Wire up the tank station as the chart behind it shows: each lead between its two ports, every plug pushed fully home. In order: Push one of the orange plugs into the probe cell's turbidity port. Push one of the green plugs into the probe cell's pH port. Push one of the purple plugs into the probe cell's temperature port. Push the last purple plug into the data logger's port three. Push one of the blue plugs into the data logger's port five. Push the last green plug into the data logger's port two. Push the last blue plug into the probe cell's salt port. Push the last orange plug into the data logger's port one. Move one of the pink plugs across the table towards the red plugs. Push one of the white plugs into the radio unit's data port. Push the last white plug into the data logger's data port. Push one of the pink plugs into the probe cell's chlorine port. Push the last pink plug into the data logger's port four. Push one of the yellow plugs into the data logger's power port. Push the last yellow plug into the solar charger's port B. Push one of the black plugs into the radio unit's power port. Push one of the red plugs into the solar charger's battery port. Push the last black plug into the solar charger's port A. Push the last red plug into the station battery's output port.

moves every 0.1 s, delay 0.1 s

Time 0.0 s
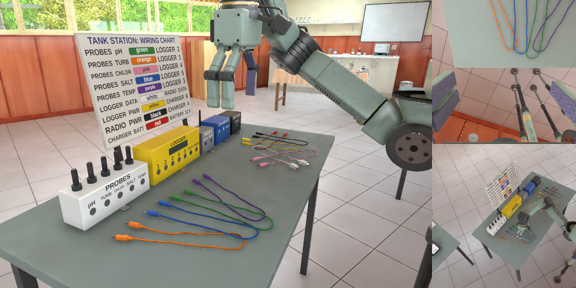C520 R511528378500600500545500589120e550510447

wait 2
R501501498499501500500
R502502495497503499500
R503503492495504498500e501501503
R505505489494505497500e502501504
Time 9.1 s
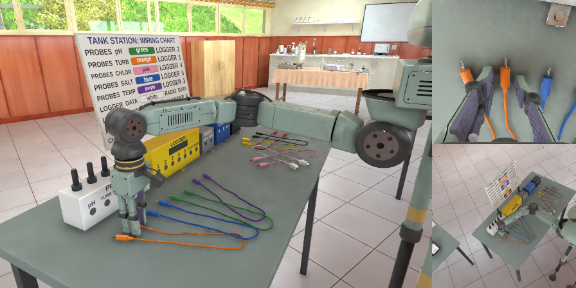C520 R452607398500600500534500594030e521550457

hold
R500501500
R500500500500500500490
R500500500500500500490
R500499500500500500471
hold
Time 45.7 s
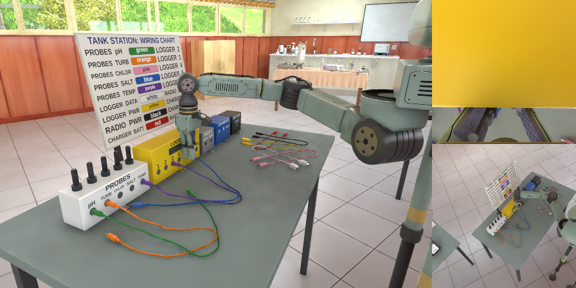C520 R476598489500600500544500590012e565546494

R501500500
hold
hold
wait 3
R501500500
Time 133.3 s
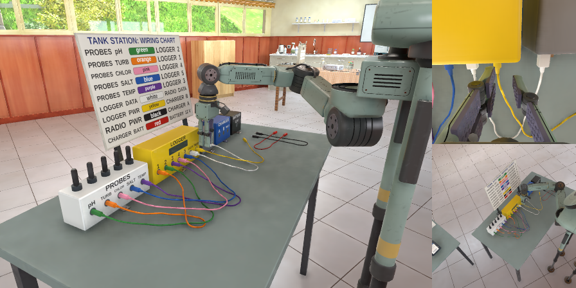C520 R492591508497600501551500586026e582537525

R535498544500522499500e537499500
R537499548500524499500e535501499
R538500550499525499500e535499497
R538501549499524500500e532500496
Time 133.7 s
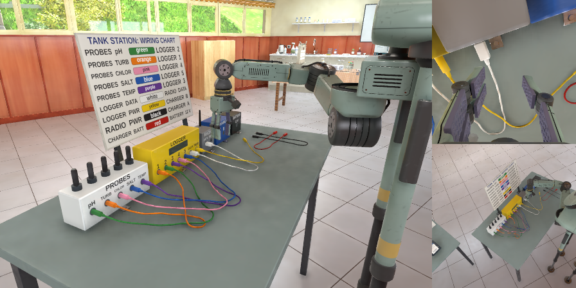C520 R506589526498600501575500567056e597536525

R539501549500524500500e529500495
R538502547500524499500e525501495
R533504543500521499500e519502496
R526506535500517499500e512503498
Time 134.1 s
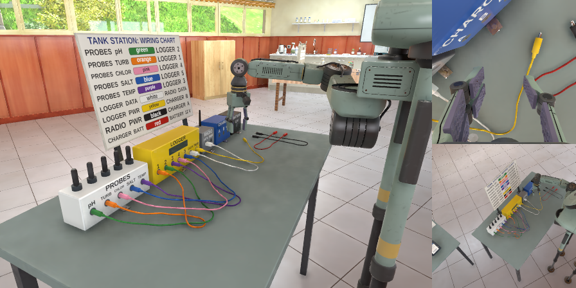C520 R523590547499600500593501536056e610537523

R518507524500512499500e507503499
R509506512500506500500
hold
hold
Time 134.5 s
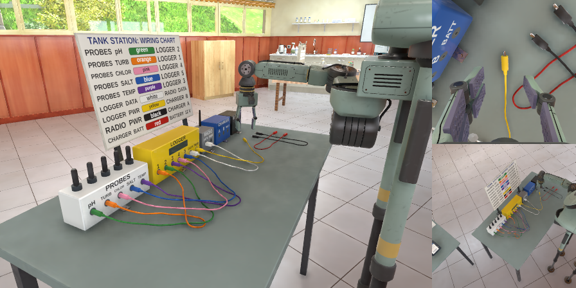C520 R531592558499600500598501517056e614538523

hold
hold
R500503500500497499474
R500508500500495499500
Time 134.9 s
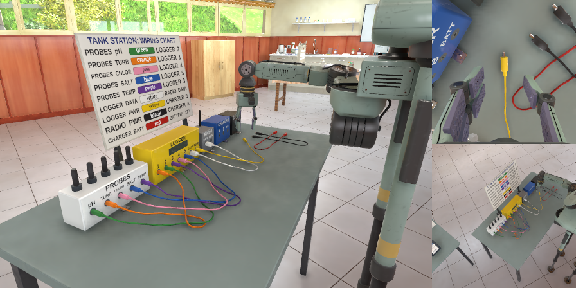C520 R531592558499600500598501517056e614538523

R500516500500496500500
R500522499
R500525499
R500524500e501508501
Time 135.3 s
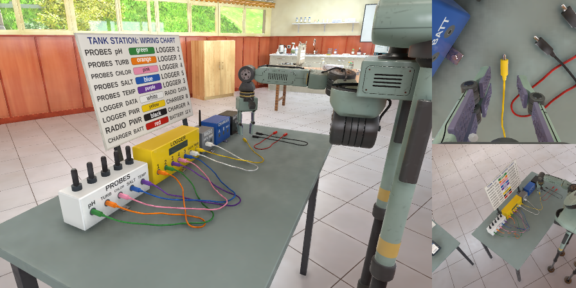C520 R531599558500600500597500522033e614542523

R500518500e502505500
R500510500
R501505500
hold
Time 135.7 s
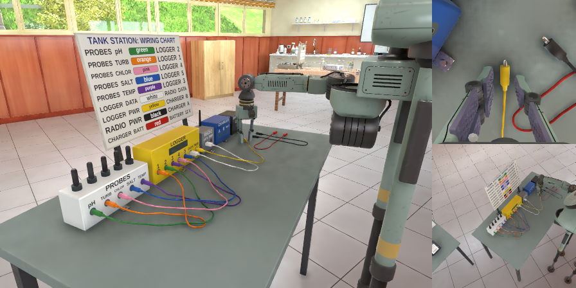C520 R531606558500600500597500522030e615545524

hold
R500500500500500500470
hold
hold
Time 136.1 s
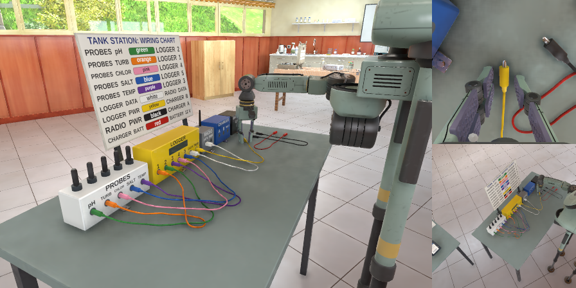C520 R531607558500600500597500522028e615545524

hold
hold
hold
hold
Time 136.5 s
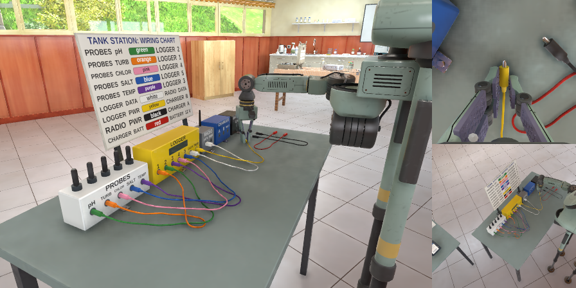C520 R531607558500600500597500522012e615545524

hold
R500497500
R500492500501500500500
R500482500
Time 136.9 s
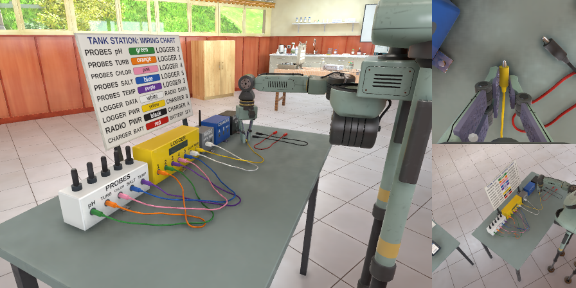C520 R531606558500600500597500522011e615545524

R500472500501499500500
R498470499501493500500
R497476496500485500500e498488498
R494484494500476500500e497492499
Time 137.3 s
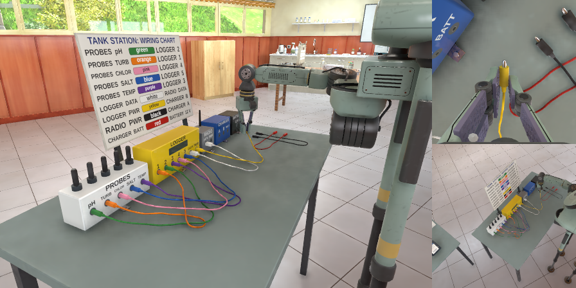C520 R531595558499600502596500529011e615541523

R490492492500466500500e496500501
R485499492501462500500e490505504
R481504495501463500500e486507505
R478508499500468501500e484508505
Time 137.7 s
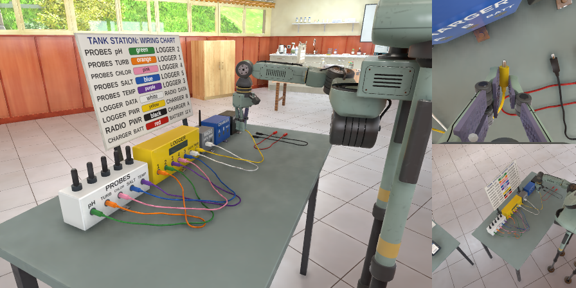C520 R526592555499600502570500571011e612540524

R477514504500477501500
R481515506501487501500
R487512505501494501500
R493507503
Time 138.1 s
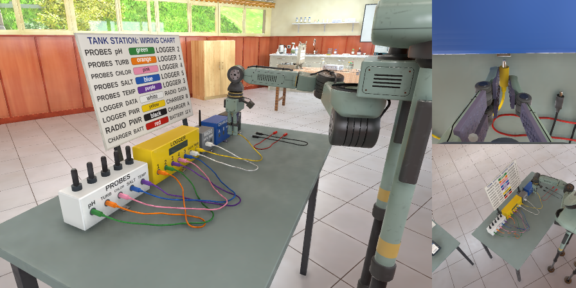C520 R517598556497600501546500589011e605544526

hold
hold
hold
R497500502499500498500
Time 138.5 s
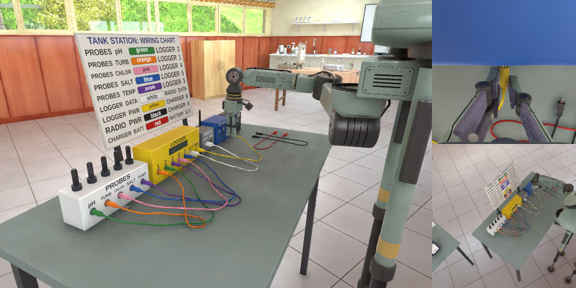C520 R516599557497600502545500589011e603545526

R495500503498499497500
R494500503499499497500
R495500503
R494499503
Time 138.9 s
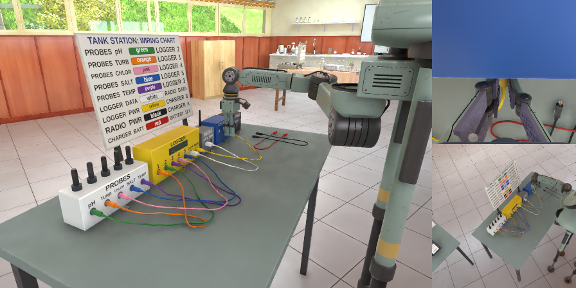C520 R514599558500600500545500590012e599545527

R493500504
R491500505
R488500506
R489501506
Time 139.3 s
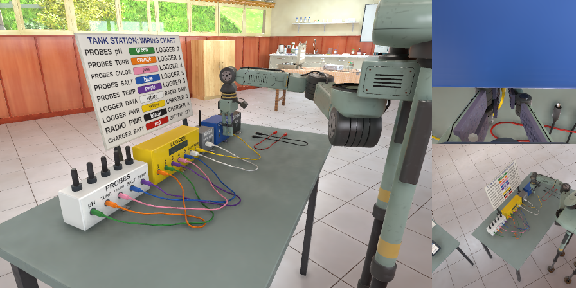C520 R512599559501600500545500590011e596545527

hold
hold
R497501502
R501501500
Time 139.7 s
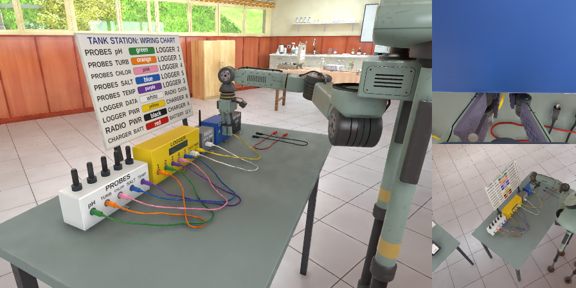C520 R512599559502600499544500590011e594545527

R501501499
hold
hold
R500500500499500500513
hold
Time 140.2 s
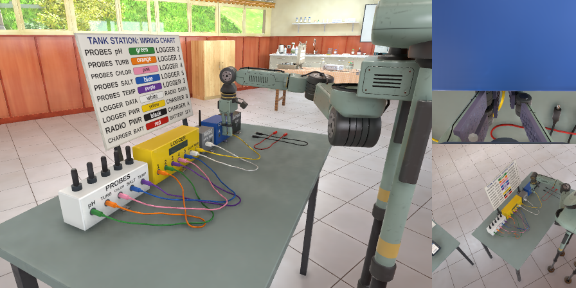C520 R512599559500600501545499589011e596545527

hold
hold
hold
hold
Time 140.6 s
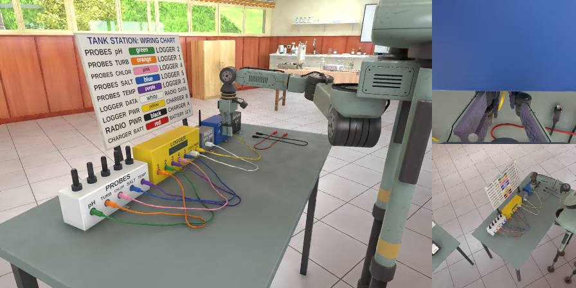C520 R512599559500600500545500589012e596545527

hold
hold
R502497499e503495499
R505492498e507492498
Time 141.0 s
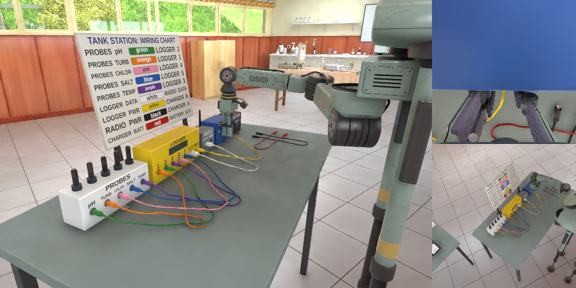C520 R512599559500600500545500589025e596545527

R512484498
R520478499
R532480506500500500531
R543489516e532496494
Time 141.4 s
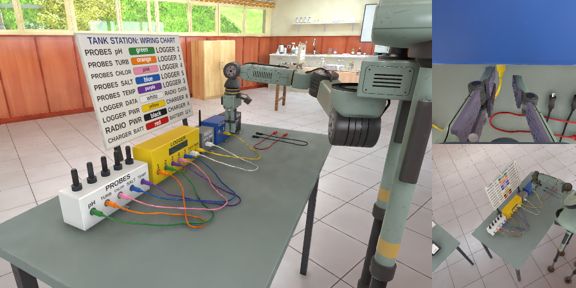C520 R517592558500600500545500589025e601541526

R550497523e535498492
R552502526500501500500e533501492
R546506523
R530507515
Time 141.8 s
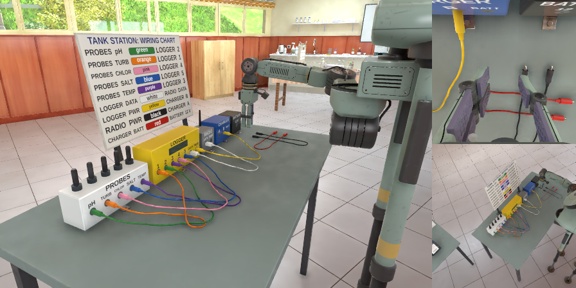C520 R538590567500600500545500589046e616541523

R516506509
hold
R501501501
hold
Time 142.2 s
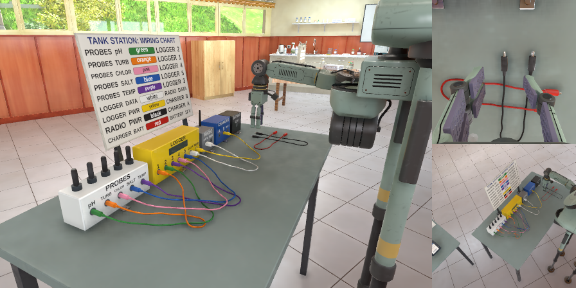C520 R546592572500600500545500589056e621543522

hold
R500504500500500500474
R499508500
R499516500
R500522500e501507501
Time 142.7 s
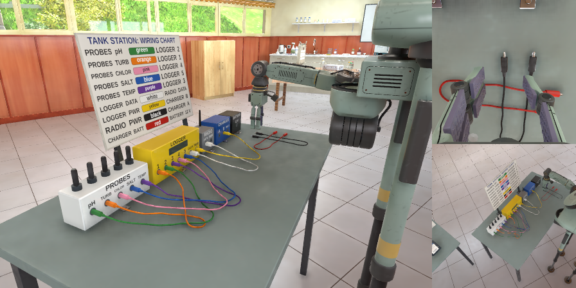C520 R546594572500600500545500589052e621544522

R500525500
R500523500
R500517500500499500500
R500510500
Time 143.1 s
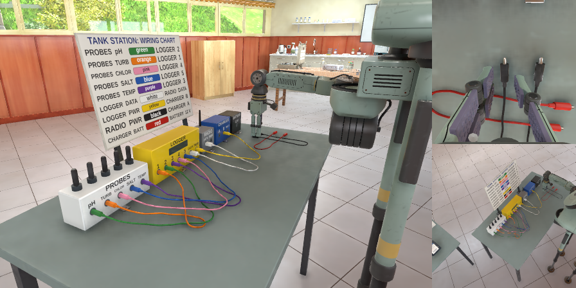C520 R546604572500600500545500589030e621548522

R500505500
hold
hold
R500500500500500500470
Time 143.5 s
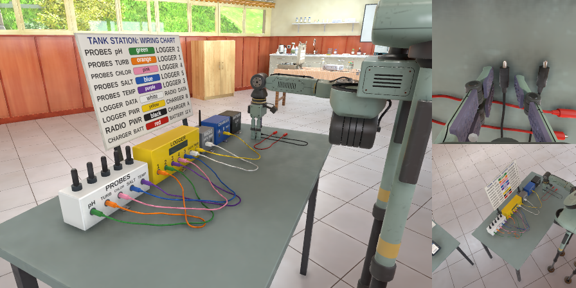C520 R546607572500600500545500589030e622550522

hold
hold
hold
hold
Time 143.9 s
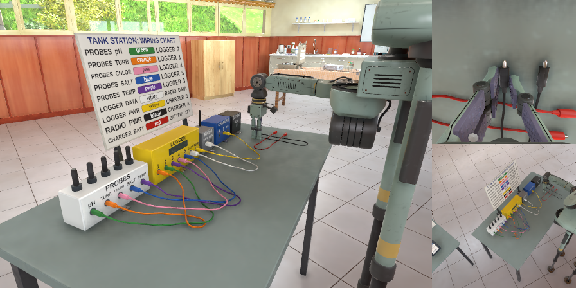C520 R546607572500600500545500589013e622550522

hold
R500499500
R500495500
R500488500
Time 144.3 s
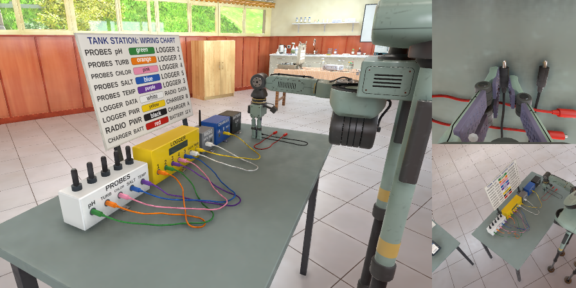C520 R546607572500600500545500589012e622550522

R500477499501500501500
R499470497e502484497
R496470488e503482496
R491475478
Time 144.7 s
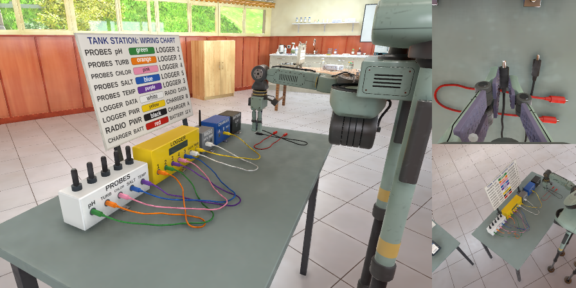C520 R546596571499600501545499589012e622545522

R484483465500501501500
R478490457e501492498
R472495454e494493501
R465497454e486494504
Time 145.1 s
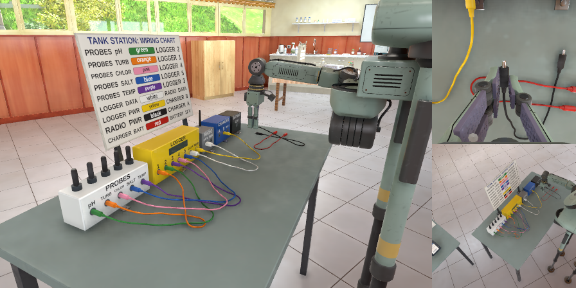C520 R538589555498600502545499589012e623541520

R460501456499500501500e477497507
R456504459500500501500e472497508
R454508465e465499509
R453512470500500501500e460503509
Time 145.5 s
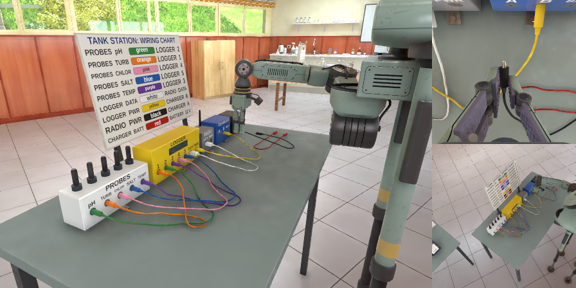C520 R521590536497600502545499589012e614538523

R458516483e465506507
R465518493500500502500
R478515500
R489510503
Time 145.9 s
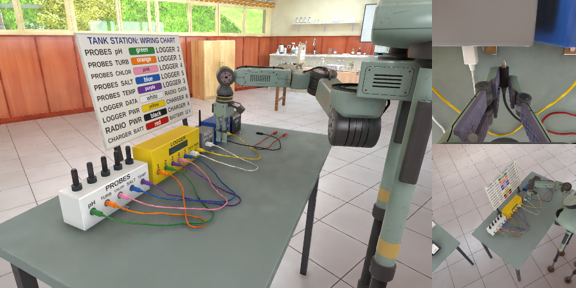C520 R504597530496600502546500589012e598540526

R496504503
hold
hold
R500500500
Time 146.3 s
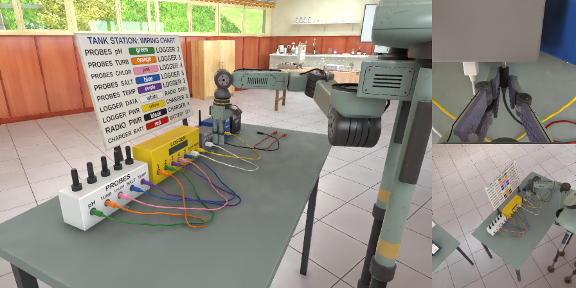C520 R503599530496600502546500589012e596542526

hold
hold
R498500501
R496500502
R494500503
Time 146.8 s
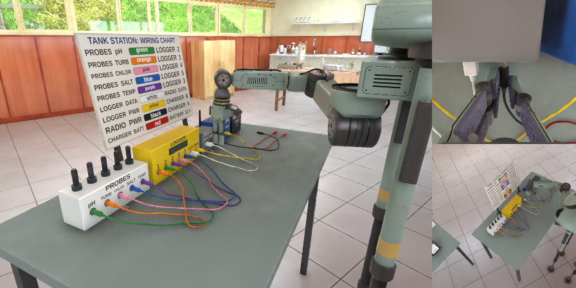C520 R502599531496600502546500589012e595542526

R494500503
R494500503
R494500503501500501500
R491500505
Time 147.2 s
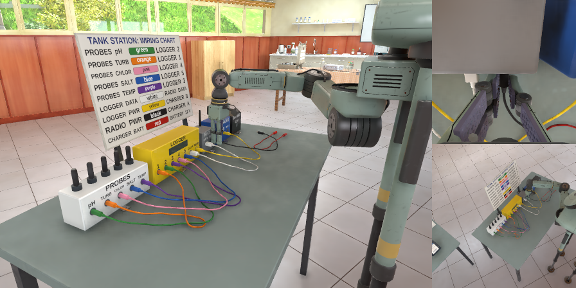C520 R500599532496600502545500589012e593543526

R488500506
R489500506
hold
hold
